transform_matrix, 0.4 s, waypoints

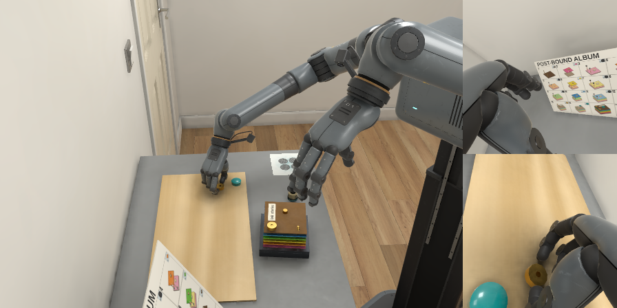R 406 -537 860, 0 1 -100, 91 41 0, 19, tips 17 21 107, 26 70 109, 6 44 75, -13 40 67. L 604 59 1367, 0 0 -100, -100 0 0, 96, tips 17 13 122, 29 -106 123, 6 -107 125, -18 -107 121. Base. Camera 1103 476 1858, -49 -66 -58, -79 61 -3
right matrix: -0.410 0.912 -0.002 0.406 0.912 0.410 0.014 -0.537 0.014 0.004 -1.000 0.860; gripper: 0.019; thumb: 0.017 0.021 0.107; index: 0.026 0.070 0.109; middle: 0.006 0.044 0.075; ring: -0.013 0.040 0.067
left matrix: 0.000 -1.000 0.000 0.604 -1.000 0.000 0.000 0.059 0.000 0.000 -1.000 1.367; gripper: 0.096; thumb: 0.017 0.013 0.122; index: 0.029 -0.106 0.123; middle: 0.006 -0.107 0.125; ring: -0.018 -0.107 0.121
base: 0.000 0.000 0.000

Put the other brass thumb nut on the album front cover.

right matrix: -0.410 0.912 -0.001 0.406 0.912 0.410 0.012 -0.537 0.012 0.004 -1.000 0.855; gripper: 0.012; thumb: 0.018 0.026 0.107; index: 0.026 0.062 0.109
left matrix: 0.000 -1.000 0.000 0.604 -1.000 0.000 0.000 0.060 0.000 0.000 -1.000 1.367
